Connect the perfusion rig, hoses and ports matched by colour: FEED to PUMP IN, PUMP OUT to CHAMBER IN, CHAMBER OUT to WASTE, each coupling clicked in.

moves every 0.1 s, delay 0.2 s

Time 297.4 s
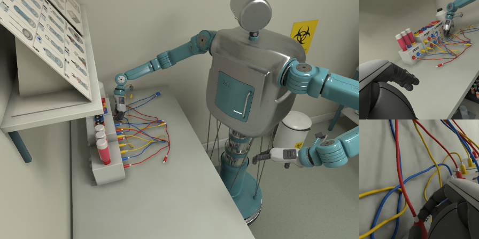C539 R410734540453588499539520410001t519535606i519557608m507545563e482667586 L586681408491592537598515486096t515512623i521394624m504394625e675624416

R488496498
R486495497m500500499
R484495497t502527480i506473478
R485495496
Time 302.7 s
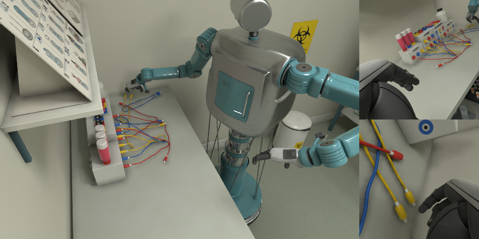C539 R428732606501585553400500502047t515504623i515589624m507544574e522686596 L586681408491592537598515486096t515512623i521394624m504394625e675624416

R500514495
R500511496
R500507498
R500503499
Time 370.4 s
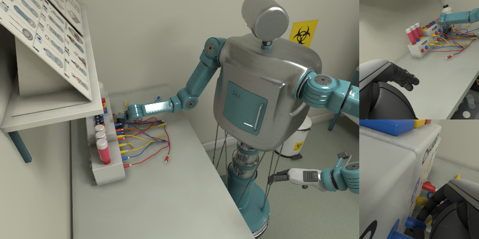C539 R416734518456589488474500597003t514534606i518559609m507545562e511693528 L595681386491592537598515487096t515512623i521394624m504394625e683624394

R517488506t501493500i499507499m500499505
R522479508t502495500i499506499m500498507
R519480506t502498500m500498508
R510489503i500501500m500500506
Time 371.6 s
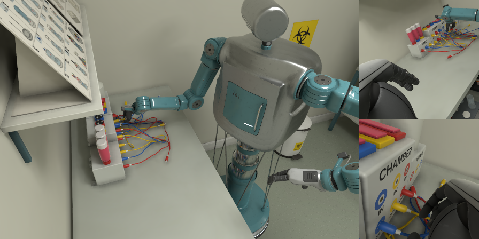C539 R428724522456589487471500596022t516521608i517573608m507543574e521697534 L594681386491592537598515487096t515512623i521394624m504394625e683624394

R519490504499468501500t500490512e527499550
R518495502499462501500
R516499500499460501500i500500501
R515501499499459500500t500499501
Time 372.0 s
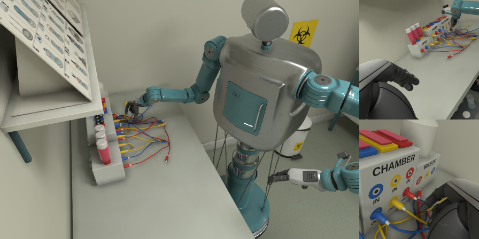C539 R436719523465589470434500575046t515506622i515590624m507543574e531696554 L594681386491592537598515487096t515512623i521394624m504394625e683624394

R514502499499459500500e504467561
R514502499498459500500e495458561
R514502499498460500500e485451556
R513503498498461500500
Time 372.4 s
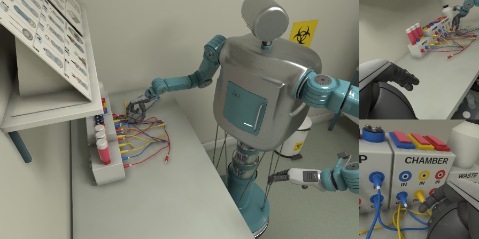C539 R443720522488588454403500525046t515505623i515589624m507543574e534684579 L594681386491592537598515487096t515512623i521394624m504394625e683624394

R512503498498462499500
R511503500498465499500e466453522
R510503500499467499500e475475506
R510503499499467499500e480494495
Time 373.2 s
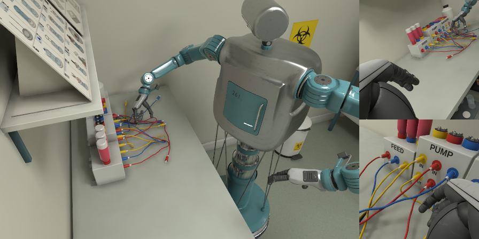C539 R456723521537586466431500427047t515505623i515589624m507543574e513662590 L594681386491592537598515487096t515512623i521394624m504394625e683624394

R514504497500459499500
R514505497500459499500
R515507497500459499500
R514509497500461499500
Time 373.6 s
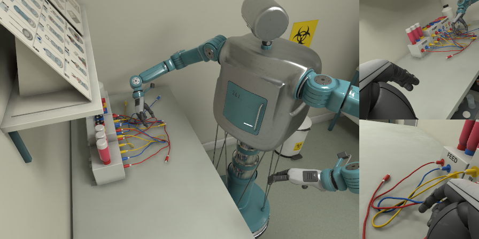C539 R462725520551586491484500401047t515505623i515589624m507543574e500665578 L594681386491592537598515487096t515512623i521394624m504394625e683624394

R512513499500466499500
R509516500501474499500
R507515500501484499500
R504511500500492500500
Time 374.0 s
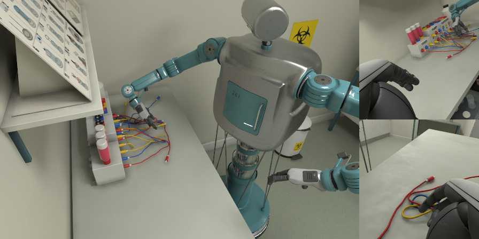C539 R467729521551585514528500404047t515505623i515589624m507543574e493668567 L594681386491592537598515487096t515512623i521394624m504394625e683624394

hold
hold
R500500500
hold
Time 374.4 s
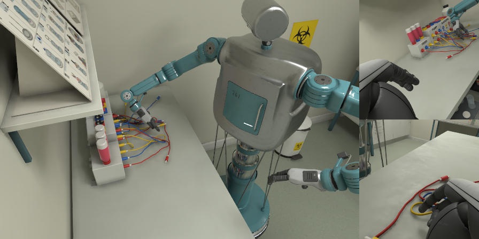C539 R468733521549585520539500408047t515505623i515589624m507543574e492670562 L594681386491592537598515487096t515512623i521394624m504394625e683624394

hold
R505505502500499500500
R512512505500498500500
R515516506500498500500e506502508
R515515506
R511512506
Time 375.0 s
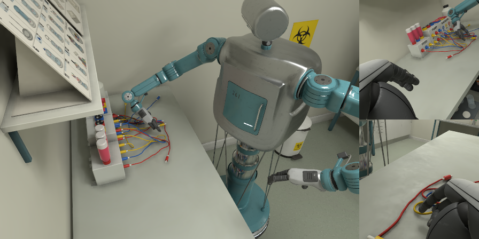C539 R472736522548585521540500408047t515505623i515589624m507543574e493671563 L594681386491592537598515487096t515512623i521394624m504394625e683624394

R508508503
R504504501
Rt498500500
Rt497500500
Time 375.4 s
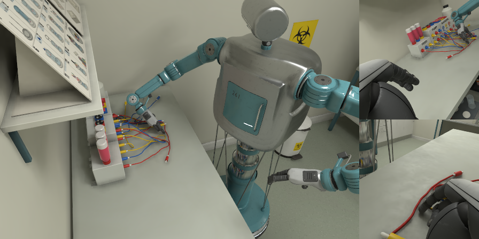C539 R476740524548585521541500409047t516504623i515589624m507543574e495671566 L594681386491592537598515487096t515512623i521394624m504394625e683624394

hold
Rt497500500
Rt499502497i500495493
R502504501500502499500t499507491i500490485
R503506501500503499500t500512484i501489485
R504506501500503500500t501512487i502490491
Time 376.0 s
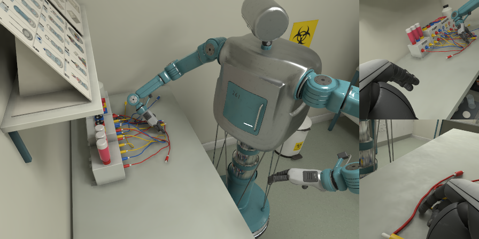C539 R476741524549585521540500408041t516507620i515582617m507543574e495672566 L594681386491592537598515487096t515512623i521394624m504394625e683624394

R503505500500503500500t501511492i501492497
R503505500500504500500t501508497i500497499
R502505500499504500500t500504499i500497500
R502505500499503500500
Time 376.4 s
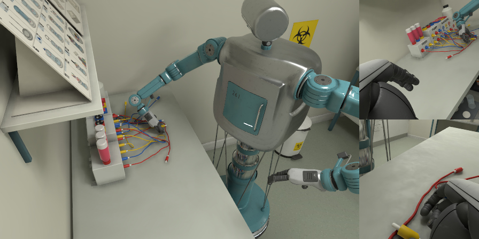C539 R477743524550585519536500407023t516520607i517572608m507543574e496672567 L594681386491592537598515487096t515512623i521394624m504394625e683624394

R502504500500503500500t500501500
R502502500500503500500
R501502500500503500500t500506499i501491497m500500499
Rt501516495i503482492m500500497
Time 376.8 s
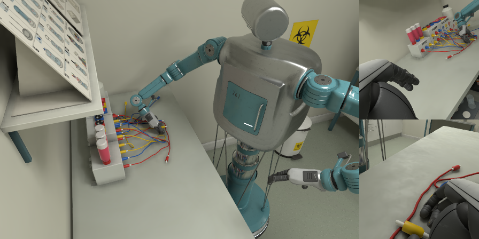C539 R478744524550585516531500405019t517523606i517570607m507543574e498673568 L594681386491592537598515487096t515512623i521394624m504394625e683624394

R501501500t501518494i503481491
Rt499495502i498509503m500500502
Rt499490503i497514505m500500502
Rt499488503i497516505m500500502
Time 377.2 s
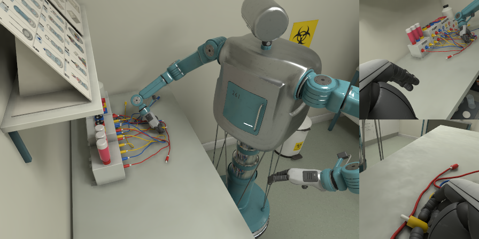C539 R478744524551585515529500404003t517532604i519559604m507543572e498673568 L594681386491592537598515487096t515512623i521394624m504394625e683624394

Rt499490502i499505501m500501501
hold
R500500500t500496502i500500501
Rt499498501
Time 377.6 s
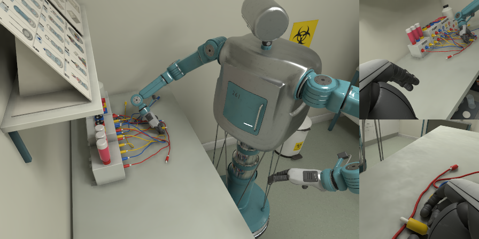C539 R478744524551585515529500404022t517521606i517571607m507544574e498673569 L594681386491592537598515487096t515512623i521394624m504394625e683624394

Rt499500501i500499500
hold
Rt499501500
Rt499502500
R500501500t499502499
Rt499503499
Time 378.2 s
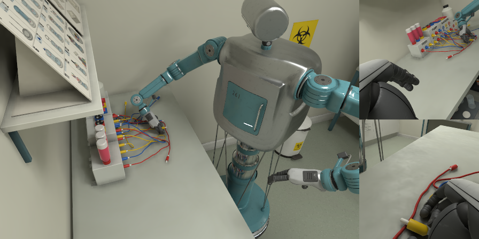C539 R478744524551585516530500404022t517520607i517570608m507544574e498673569 L594681386491592537598515487096t515512623i521394624m504394625e683624394

Rt499503499
hold
R500501500t499502500
R498501501
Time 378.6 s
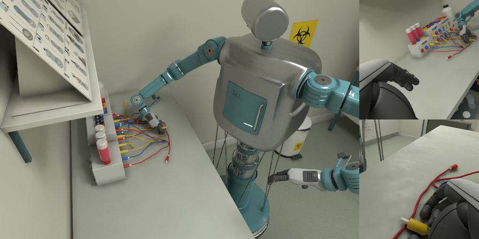C539 R478744524551585515530500404019t517523606i517570608m507544574e498673569 L594681386491592537598515487096t515512623i521394624m504394625e683624394

R496502501
R496502501
R496502501
hold
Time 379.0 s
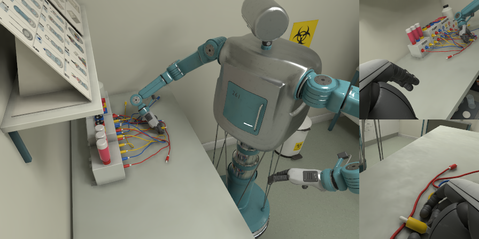C539 R477744524551585515530500404017t517525606i517570607m507544574e498673568 L595681386491592537598515487096t515512623i521394624m504394625e683624394

hold
Rt499499500
hold
Rt499498501
hold
Ri500500501
Rt498498501
hold
hold
Rt498498501
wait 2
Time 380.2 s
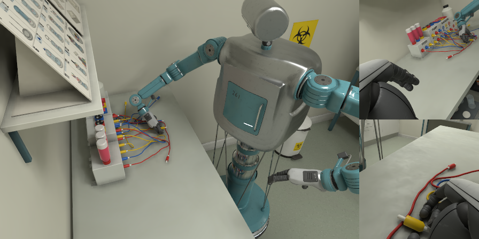C539 R476744524551585515530500404017t517524606i517569608m507544574e498673567 L594681386491592537598515487096t515512623i521394624m504394625e683624394

hold
Rt498497500i499501500
hold
hold
Ri499502501
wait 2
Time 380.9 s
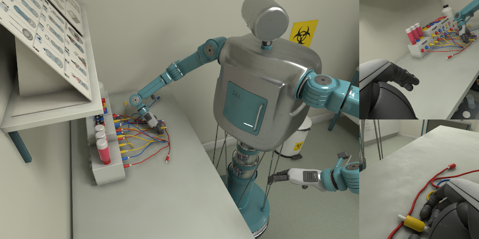C539 R477744524551585515530500405019t517523606i517570607m507544574e497673567 L594681386491592537598515487096t515512623i521394624m504394625e683624394

hold
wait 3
Rt499497500
hold
hold
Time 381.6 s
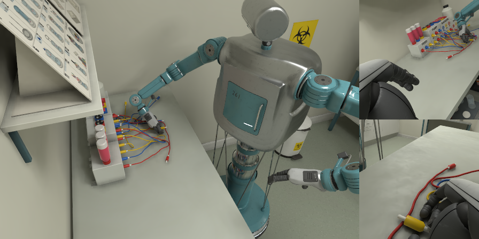C539 R477744524551585515530500405019t516522606i517570608m507544574e497673567 L594681386491592537598515487096t515512623i521394624m504394625e683624394

hold
hold
hold
Rt500498500
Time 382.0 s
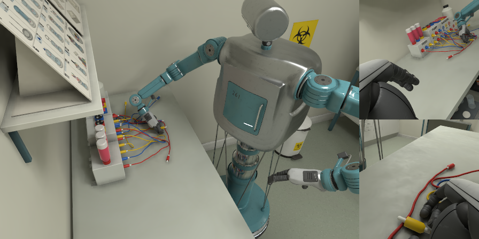C539 R476744524551585515530499405021t516521605i517570608m507544574e497673567 L594681386491592537598515487096t515512623i521394624m504394625e683624394

hold
hold
Rt501499500
hold
hold
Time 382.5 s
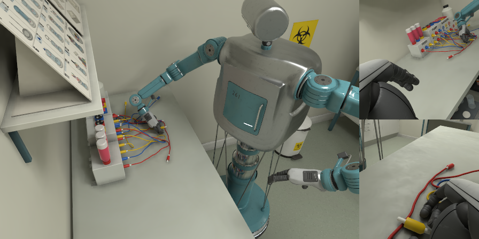C539 R476744524551585515530499405022t517520606i517570607m507544574e497673567 L594681386491592537598515487096t515512623i521394624m504394625e683624394

Rt500502501
Rt500504501
hold
Rt499503500
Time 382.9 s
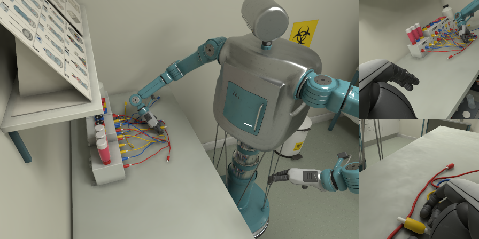C539 R476744524551585515530499405022t517520606i517570607m507544574e498673567 L594681386491592537598515487096t515512623i521394624m504394625e683624394

Rt499503500
hold
hold
hold
Rt498501500
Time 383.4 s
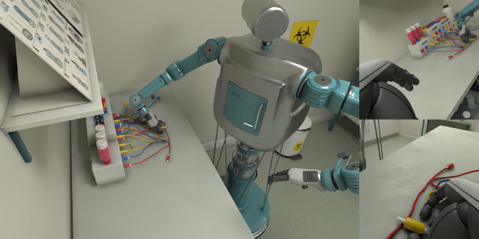C539 R476744524551585515530499405018t518524606i517570608m507544574e497673567 L594681386491592537598515487096t515512623i521394624m504394625e683624394

hold
hold
Rt498500500
hold
Rt498499500
Ri499501502
hold
hold
Rt499499501
Rt499498501
hold
Ri500502501
Rt500498501
hold
Ri499502500
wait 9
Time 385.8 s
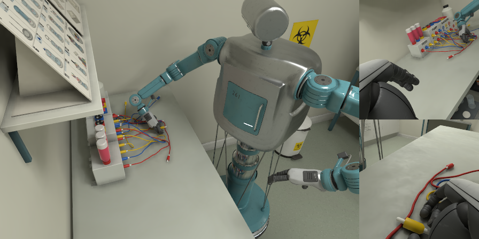C539 R476744524550585515530500405019t517524606i517571608m507544574e497673567 L594681386491592537598515487096t515512623i521394624m504394625e683624394

Ri500501500
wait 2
R501496501i500500501
R501490501
R500483500t500499500i500499500
R500482500t500501499
R500487500
R500495500
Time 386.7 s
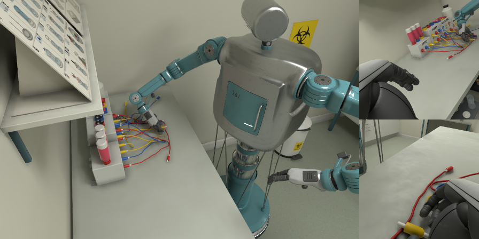C539 R477739525550585516530500404020t516522607i517571608m507544574e498670571 L594681386491592537598515487096t515512623i521394624m504394625e683624394

hold
hold
hold
hold
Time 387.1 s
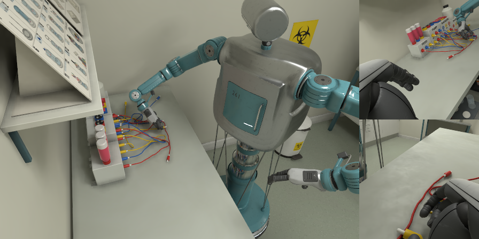C539 R477737525551585515530500404019t517523606i517570608m507544574e498669571 L594681386491592537598515487096t515512623i521394624m504394625e683624394

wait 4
R494501499500501500500t501505500i501495500
R489502499500502500500
R487502498500503500500
R488502498500503500500t500499500i500499499
R492502499t500502499i500496498m500500498
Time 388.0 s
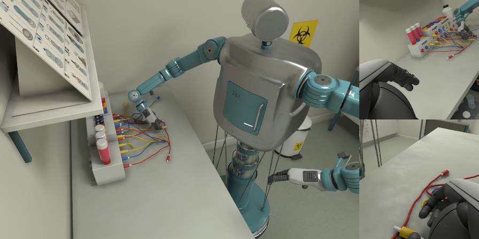C539 R474737524551585515528500404014t517527606i518567608m507544574e497670570 L594681386491592537598515487096t515512623i521394624m504394625e683624394

Rt500501500i499500500m499500500
R500500500t500502499i500497499m500500499
Rt500500501i500502501m500500501
hold
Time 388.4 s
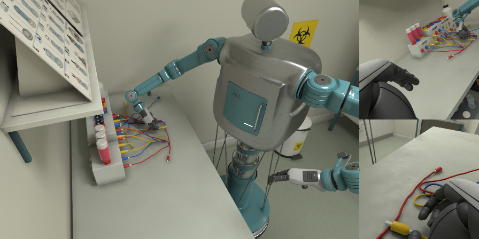C539 R471738524551585513526499403010t517529606i518564607m506544573e495671567 L594681386491592537598515487096t515512623i521394624m504394625e683624394

R502503501500498500500
R506509502500496500500
R509512502500496500500
R510513503
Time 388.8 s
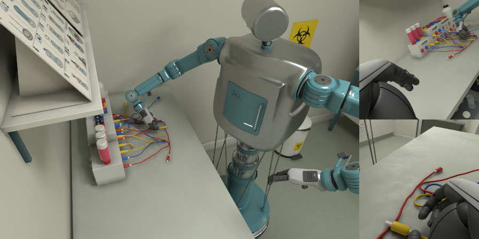C539 R471738524551585514527500404011t517529607i518566608m506544574e495671567 L594681386491592537598515487096t515512623i521394624m504394625e683624394

R509511503500499500500
R506508502
R503504500
R501502500
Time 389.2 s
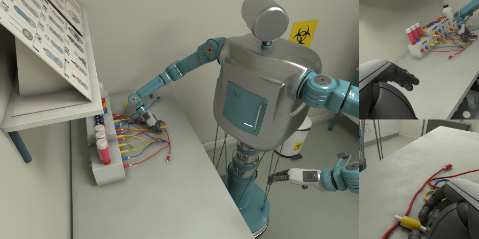C539 R475744525551585516530500405011t517529607i518566608m506544574e497673566 L594681386491592537598515487096t515512623i521394624m504394625e683624394

hold
Rt500499500
hold
R501501501500500499500t500503500i500497500
R501501501502497495500t500505500i500495500
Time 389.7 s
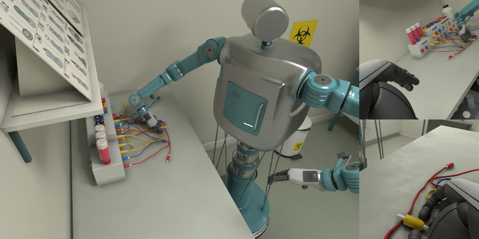C539 R476744525550585516530500405011t518529606i518566608m506544574e497673566 L594681386491592537598515487096t515512623i521394624m504394625e683624394

R501500502504495491500
R500499501503496492500i500495500
R500499500i501495500
Rt500501500i501495500
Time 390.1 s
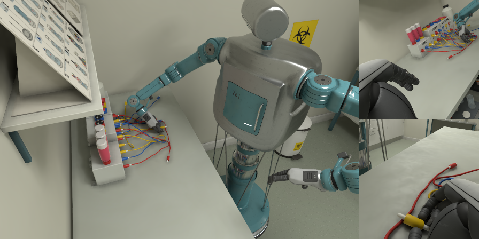C539 R476744526556580521534500406005t518533606i518561608m506544574e494674560 L594681386491592537598515487096t515512623i521394624m504394625e683624394

Rt500500499i500498499
Rt501506497i501493496m500500498
R500499500t501511495i502490494m500500497
R500494500t501512495i502489494m500500497
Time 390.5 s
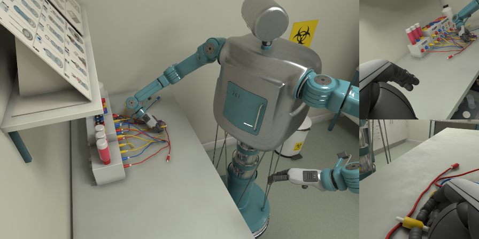C539 R476744526557579521535500406003t518533606i518558608m506544574e494674560 L594681386491592537598515487096t515512623i521394624m504394625e683624394

R500488500m500500497
R500483500m500500497
R500482500m500500497
R500487500m500500497
